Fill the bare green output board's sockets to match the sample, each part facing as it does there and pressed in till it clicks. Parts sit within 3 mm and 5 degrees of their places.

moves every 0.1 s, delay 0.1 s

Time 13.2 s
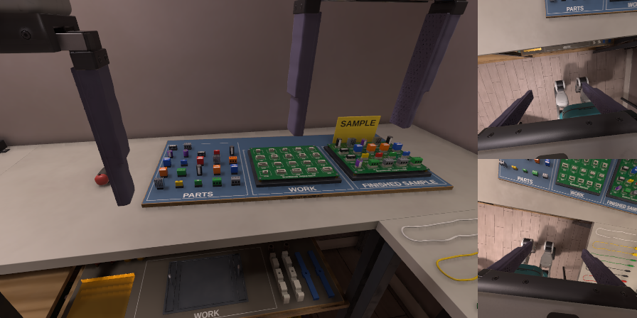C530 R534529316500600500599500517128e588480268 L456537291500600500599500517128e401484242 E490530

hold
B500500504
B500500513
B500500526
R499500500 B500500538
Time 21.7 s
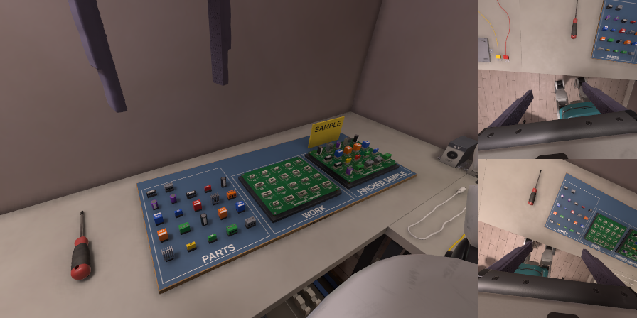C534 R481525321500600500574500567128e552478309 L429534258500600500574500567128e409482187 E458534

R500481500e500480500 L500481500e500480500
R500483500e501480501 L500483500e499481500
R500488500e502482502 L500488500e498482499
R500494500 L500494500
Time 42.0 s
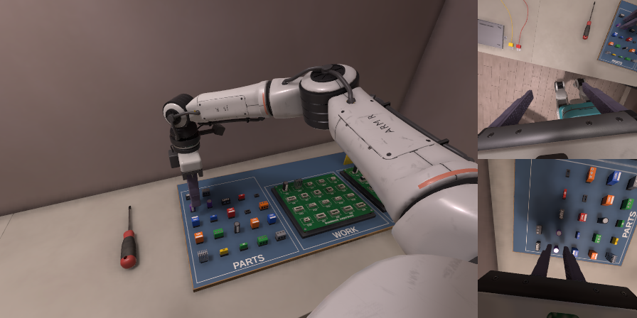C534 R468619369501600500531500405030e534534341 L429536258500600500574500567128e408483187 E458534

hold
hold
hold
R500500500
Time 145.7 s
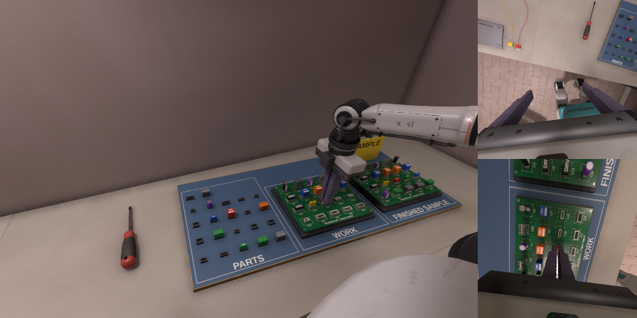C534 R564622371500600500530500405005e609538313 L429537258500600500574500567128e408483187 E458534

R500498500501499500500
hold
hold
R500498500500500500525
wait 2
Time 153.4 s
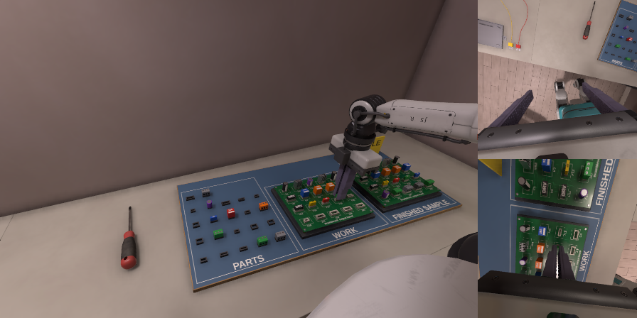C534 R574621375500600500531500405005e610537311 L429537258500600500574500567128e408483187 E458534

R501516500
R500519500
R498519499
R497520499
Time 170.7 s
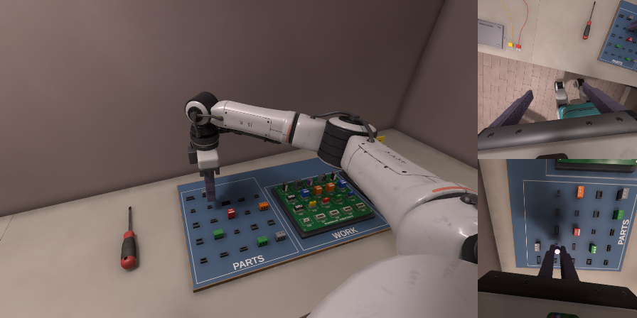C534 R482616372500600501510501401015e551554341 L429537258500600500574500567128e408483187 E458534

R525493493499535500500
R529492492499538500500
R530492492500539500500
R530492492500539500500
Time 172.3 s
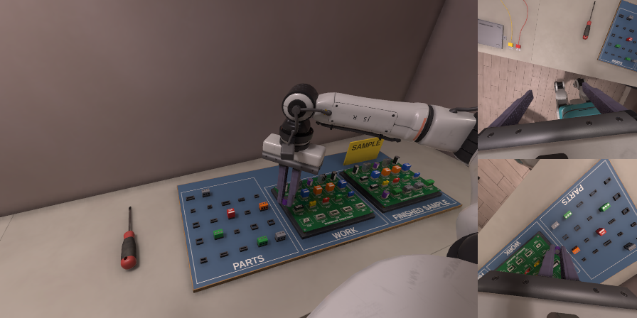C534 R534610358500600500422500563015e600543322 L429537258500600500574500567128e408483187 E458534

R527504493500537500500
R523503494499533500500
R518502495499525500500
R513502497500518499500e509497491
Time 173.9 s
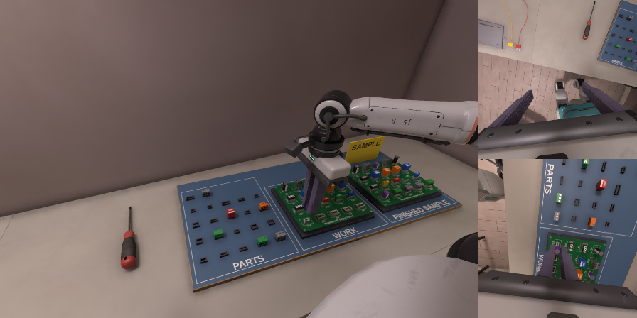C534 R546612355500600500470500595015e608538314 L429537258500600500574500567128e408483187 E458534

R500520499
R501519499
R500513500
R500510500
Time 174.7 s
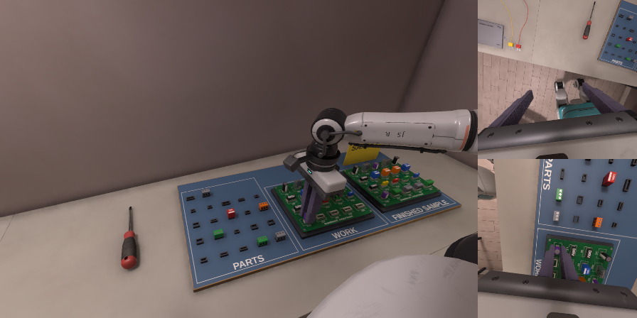C534 R546622355500600500470500595015e607538315 L429537258500600500574500567128e408483188 E458534

R499516499
R498516499
R497516498
R498516498
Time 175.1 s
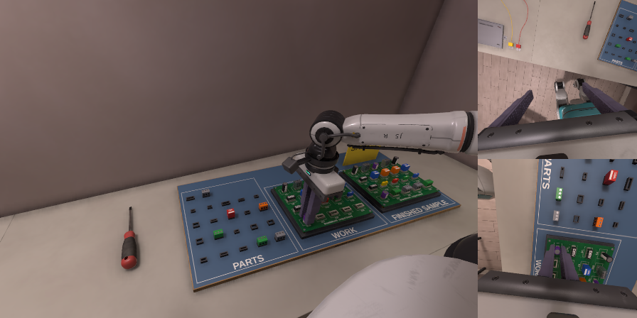C534 R545622355501600501470499595015e607539316 L429537258500600500574500567128e408483188 E458534

R499515499
R500509499
R500503499
R500500499
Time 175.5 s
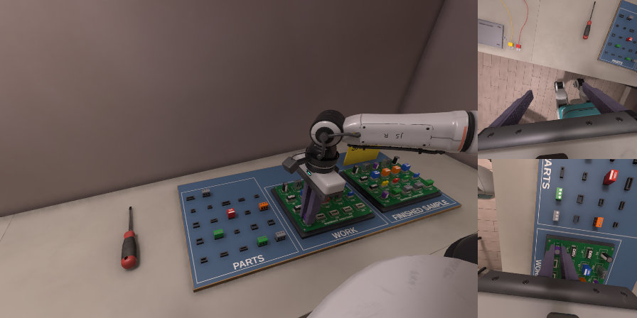C534 R546621355501600500470500595015e607538315 L429537258500600500574500567128e408483187 E458534

R500499499
R500498499
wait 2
R500498499500500500516
hold
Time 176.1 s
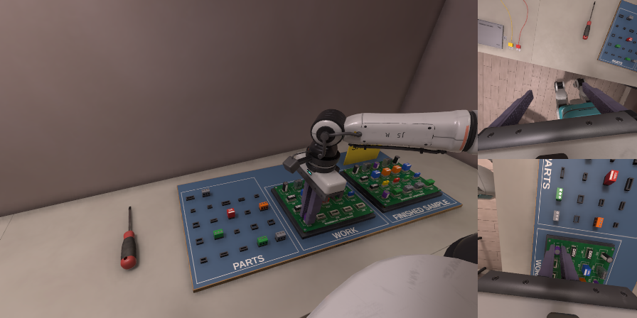C534 R546621354500600500470500595015e607538314 L429537258500600500574500567128e408483187 E458534

hold
hold
hold
hold
R500496500
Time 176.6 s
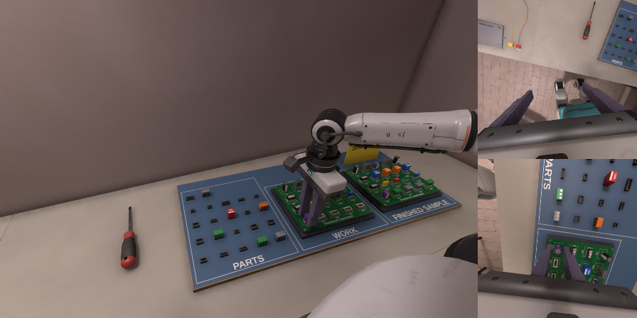C534 R546621354500600500470500595031e607538314 L429537258500600500574500567128e408483187 E458534

R500489500
R497485499
R493485497
R485488494
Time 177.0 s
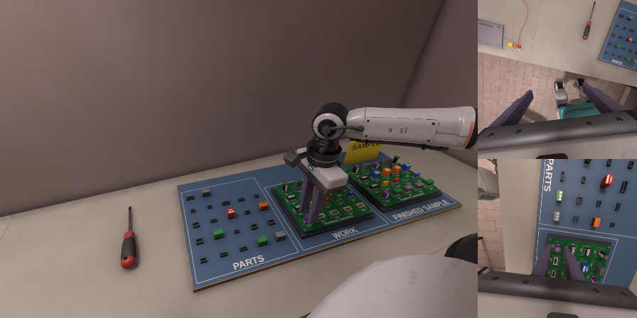C534 R545616354500600500470500595031e607538314 L429537258500600500574500567128e408483187 E458534

R475493489
R466499485
R460504482
R459508482
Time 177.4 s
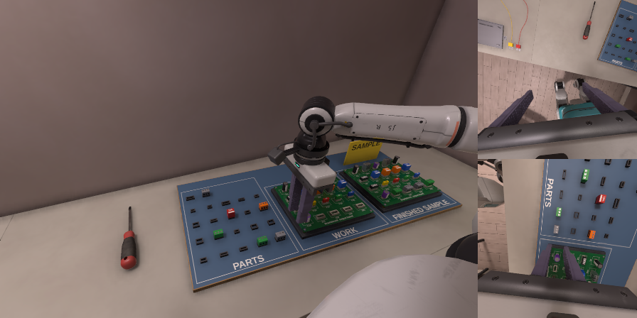C534 R533614349501600500470500595031e600543322 L429537258500600500574500567128e408483187 E458534

R462512483
R469513485
R478511489e484507511
R487507494
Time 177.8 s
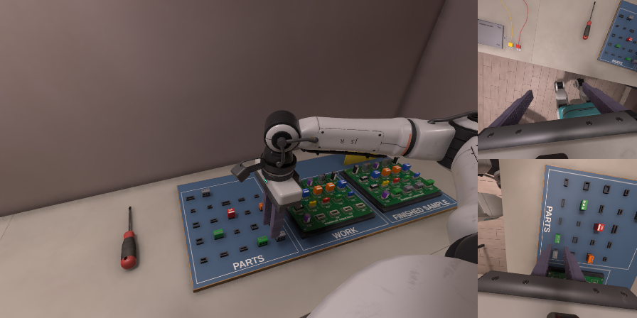C534 R517619342501600500470500595031e590549329 L429537258500600500574500567128e408483187 E458534

R494503498
hold
hold
hold
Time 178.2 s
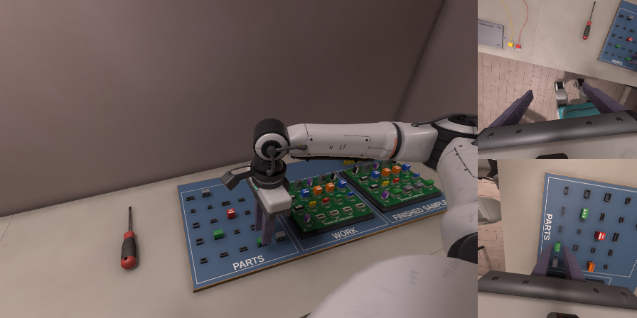C534 R515620341501600500470500595031e589550330 L429537258500600500574500567128e408483187 E458534

R500508501
R500517501
R501518500
R500513500
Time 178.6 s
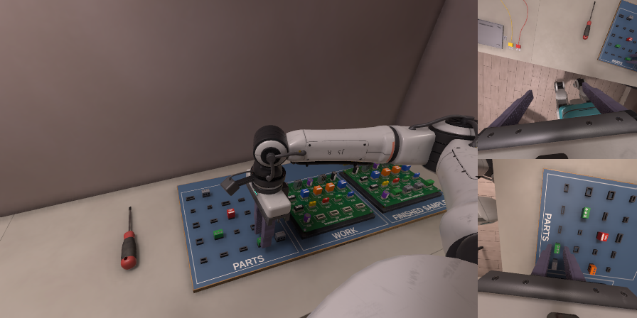C534 R515626341500600500470500595031e589551330 L429537258500600500574500567128e408483187 E458534

R500506500
hold
hold
R500500500500500501470
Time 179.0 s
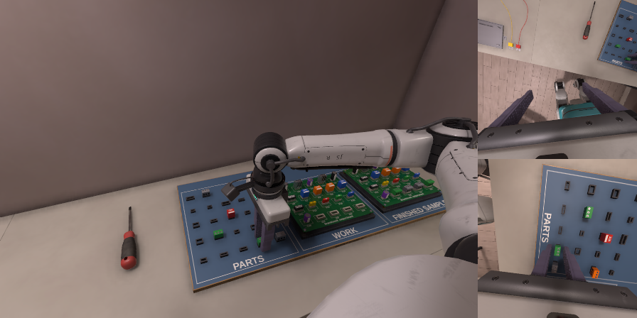C534 R515627341500600500470500595031e589552330 L429537258500600500574500567128e408483187 E458534

hold
hold
hold
hold
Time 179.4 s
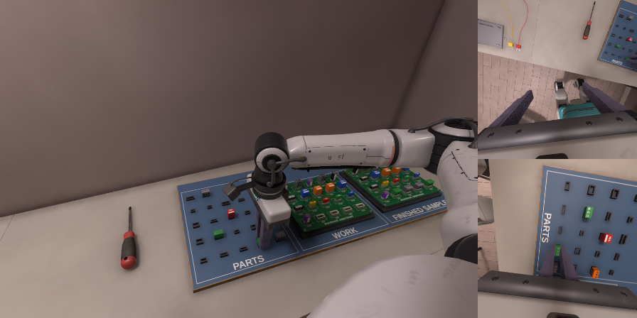C534 R515627341500600500470500595013e589551330 L429537258500600500574500567128e408483187 E458534

hold
R500499500
R500494500
R501486501
R505477502
R510472504
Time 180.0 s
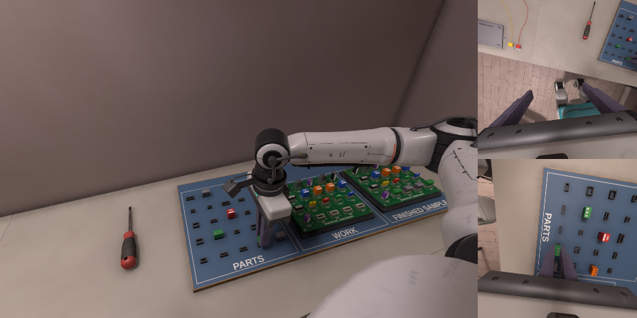C534 R515623341499600500470500595013e590550329 L429537258500600500574500567128e408483187 E458534

R520475509
R530482513499500499500
R538486516
R543488518
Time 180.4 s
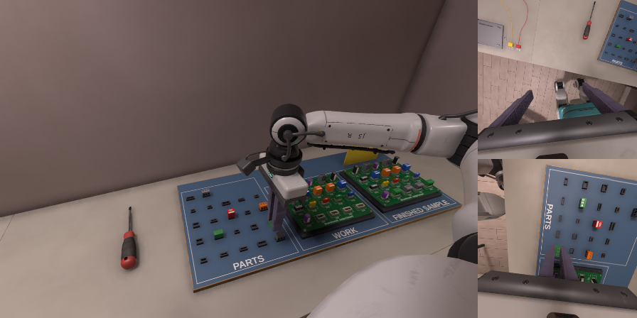C534 R526613345500600500469500595013e599543323 L429537258500600500574500567128e408483187 E458534

R545493518
R544498518
R541502517
R536504515e513493483
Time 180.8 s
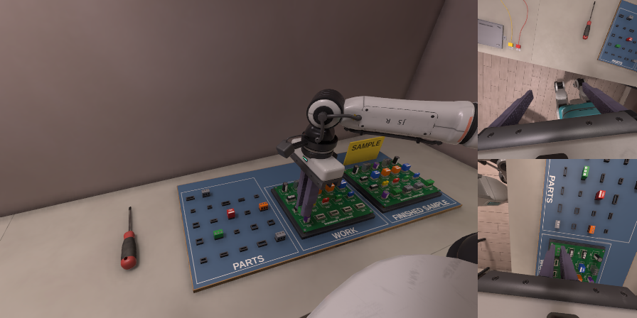C534 R545610353500600499470501595013e609536312 L429537258500600500574500567128e408483187 E458534

R527505512
R518504508
R509502504
hold
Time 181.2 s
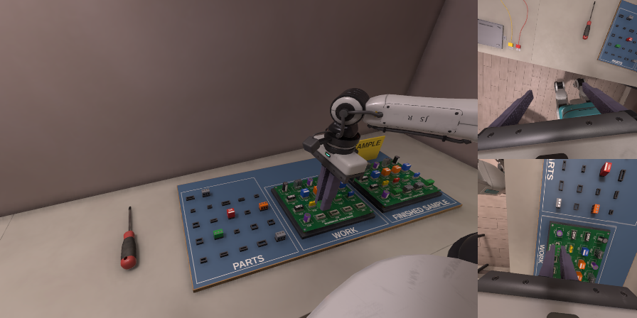C534 R556612358500600499470501595013e612535308 L429537258500600500574500567128e408483187 E458534

R500500500
hold
R500502500
R500510499
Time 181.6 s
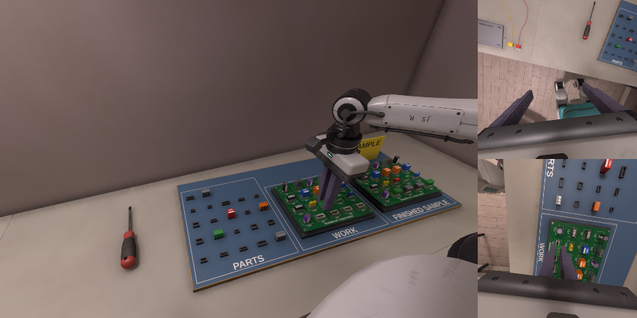C534 R556613358500600500470500595013e612535309 L429537258500600500574500567128e408483187 E458534

R500519499
R499518500
R500514500
R500510500
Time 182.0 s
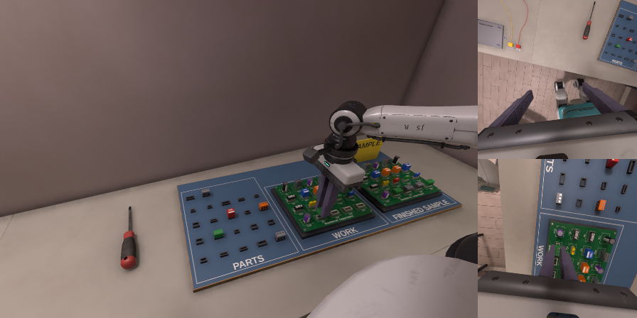C534 R556620358500600499469501595013e611535310 L429537258500600500574500567128e408483187 E458534

R500508500
R501511500
R502515500
R501518500
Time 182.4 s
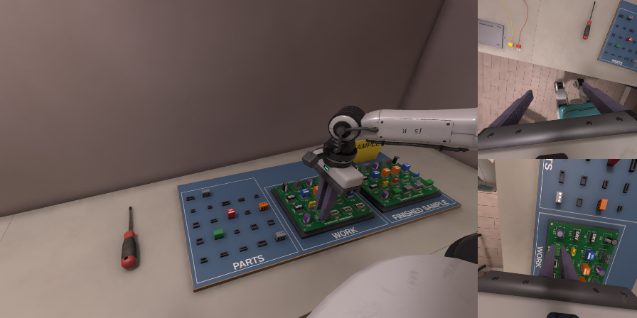C534 R556621359500600500470500595013e611536311 L429537258500600500574500567128e408483188 E458534

R500518499
R498518498
R497518498
hold
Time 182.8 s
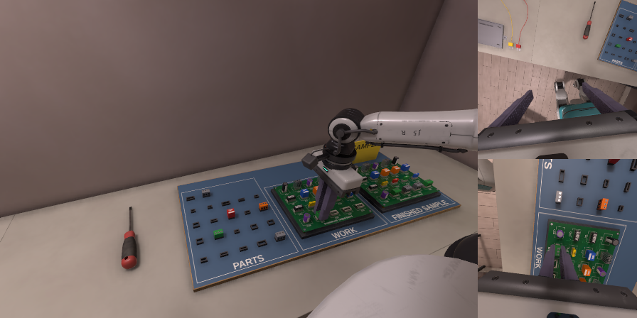C534 R556622359500600501470499595013e610536311 L429537258500600500574500567128e408483188 E458534

R499517499
R500510499
R501504499
R500501499
R500499499
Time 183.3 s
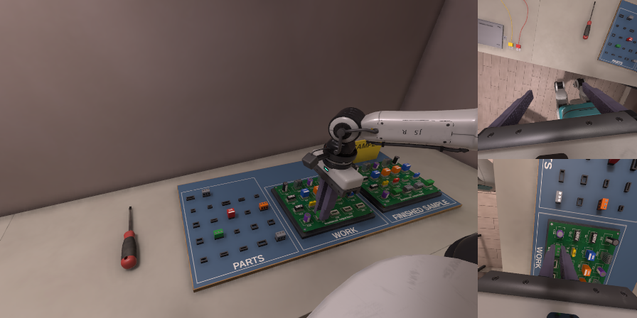C534 R556621358500600500470500595013e611535310 L429537258500600500574500567128e408483187 E458534

hold
hold
R500499500500500500517
hold
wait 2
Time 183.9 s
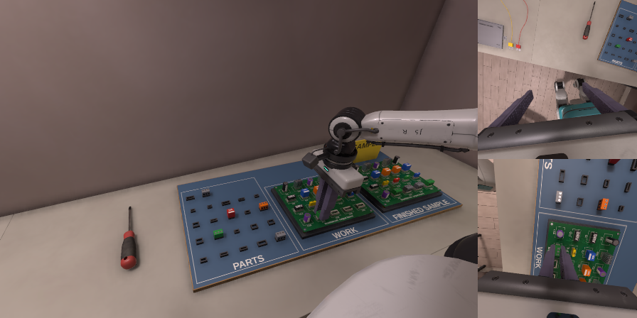C534 R556622358500600500470500595013e611535310 L429537258500600500574500567128e408483187 E458534

hold
hold
R500499500
R500493500
R499487499
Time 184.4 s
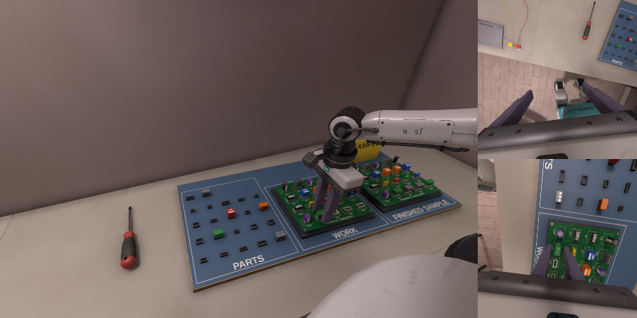C534 R556621358500600500470500595030e611535309 L429537258500600500574500567128e408483187 E458534

R496484498
R490484495
R480490491
R471496488
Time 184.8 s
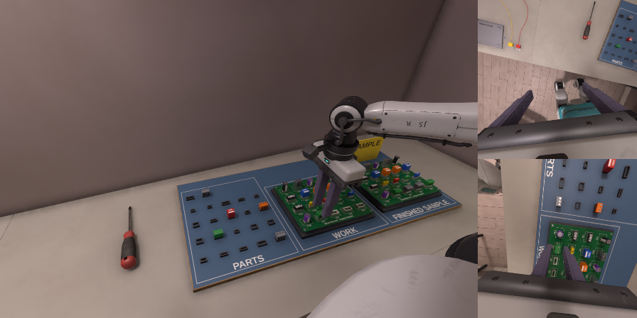C534 R553614356500600500470500595030e610535310 L429537258500600500574500567128e408483187 E458534

R465502485
R461506482
R462510482
R467513484
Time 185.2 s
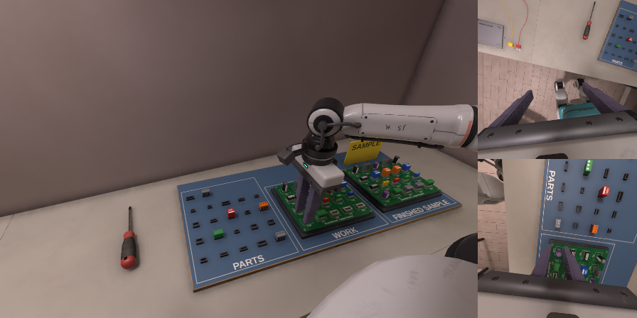C534 R537615349500600500470500595030e604541319 L429537258500600500574500567128e408483187 E458534

R475512489
R483509493
R491505496
hold
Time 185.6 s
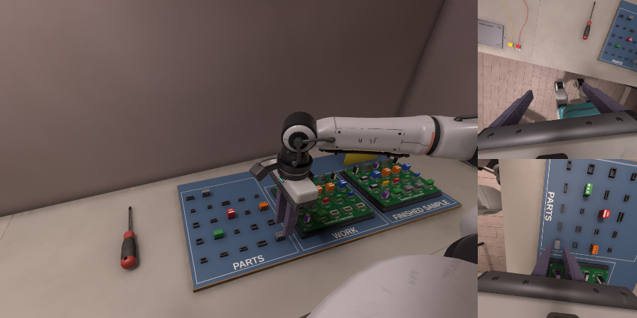C534 R527620345500600500470500595030e599545323 L429537258500600500574500567128e408483187 E458534

hold
hold
R500509500
R500517500
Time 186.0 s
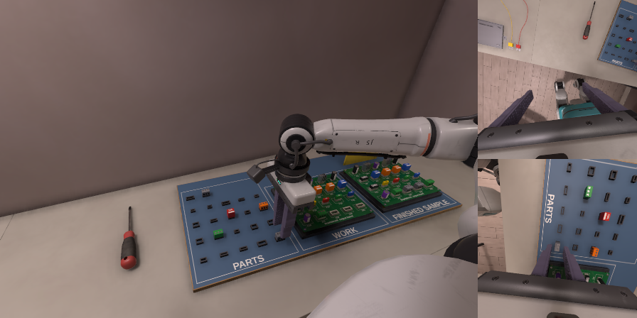C534 R527621345500600500470500595030e598545324 L429537258500600500574500567128e408483187 E458534

R500517500
R500513500
hold
R501502500
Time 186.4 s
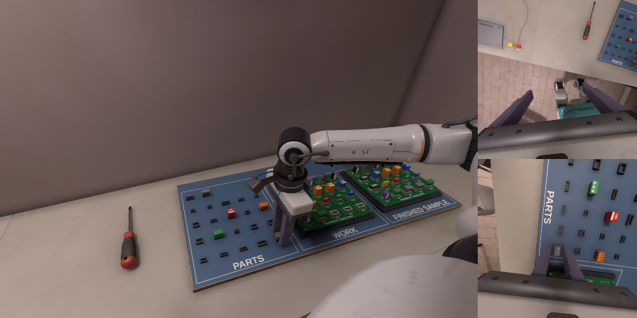C534 R527627345500600500470500595030e598546324 L429537258500600500574500567128e408483187 E458534

hold
R500500500500499500470
hold
R500500500500500500500
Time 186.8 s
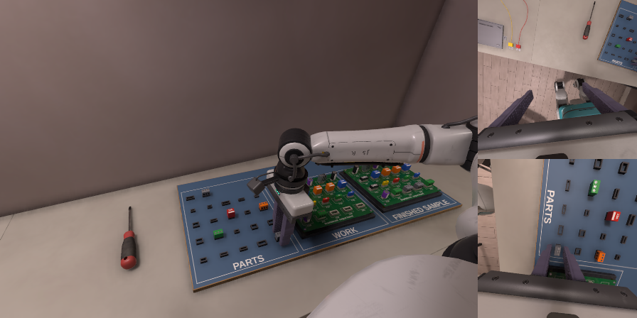C534 R527627345500600500469500595022e598546324 L429537258500600500574500567128e408483187 E458534

R500500500
hold
hold
R500496500
R500490500
